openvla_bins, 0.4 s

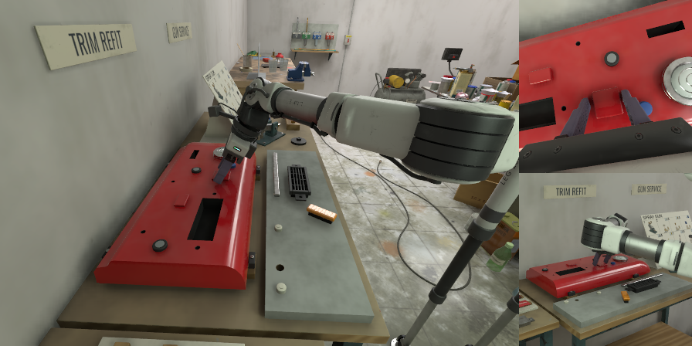R -100 -3 666, -49 74 45, 3 -51 86, 54. Base. Camera 1275, 3 -86 -51

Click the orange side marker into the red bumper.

134 114 118 128 124 124 127 128 128 128
